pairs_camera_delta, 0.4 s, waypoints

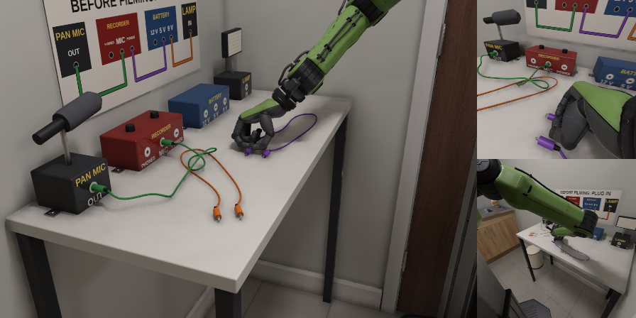R 25 -17 1051, -16 99 0, -91 -15 38, 0, tips 18 35 106, 20 53 104, 7 44 71, -10 41 63. Base. Camera 419, -2 -91 -41

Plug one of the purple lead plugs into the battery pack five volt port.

position x=-6 y=+7 z=+7 rotation rx=-0.6 ry=+0.3 rz=+0.5 grip=+5 thumb thumb_x=+0 thumb_y=-1 thumb_z=+0 index index_x=-2 index_y=+11 index_z=+5 middle middle_x=-1 middle_y=+0 middle_z=+3 ring ring_x=+0 ring_y=-1 ring_z=+3
